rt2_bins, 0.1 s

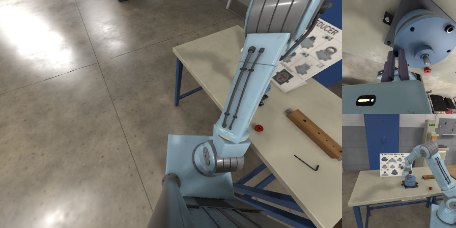R 462 -217 961, 1 0 -100, -31 -95 -1, 9. Camera 1 188 1429, 43 3 -90, 6 -100 0

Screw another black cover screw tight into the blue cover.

0 128 128 127 128 128 111 255
